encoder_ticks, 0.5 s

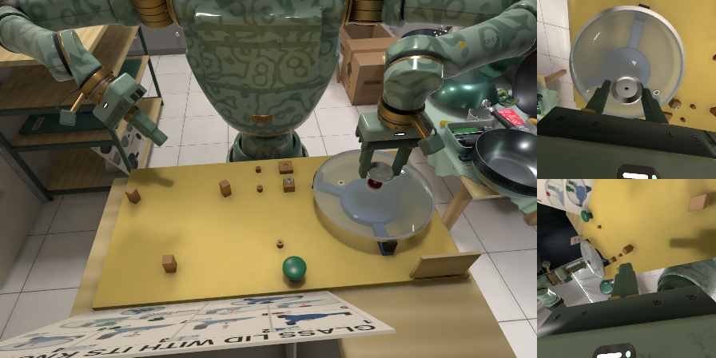R joints 79 80 -66 137 -93 59 -127, 405 -181 158, 21 68 -71, -21 -68 -71, 0. L joints 116 58 -102 122 128 -104 104, 440 249 124, 0 1 -100, 14 -99 -1, 54. Torso joints 235. Base. Camera 885 71 573, -67 -5 -74, -6 100 -2
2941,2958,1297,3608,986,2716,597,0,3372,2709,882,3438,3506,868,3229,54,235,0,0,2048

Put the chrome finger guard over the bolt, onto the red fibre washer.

2941,2958,1297,3608,986,2716,597,0,3360,2711,881,3440,3490,876,3224,44,235,0,0,2048
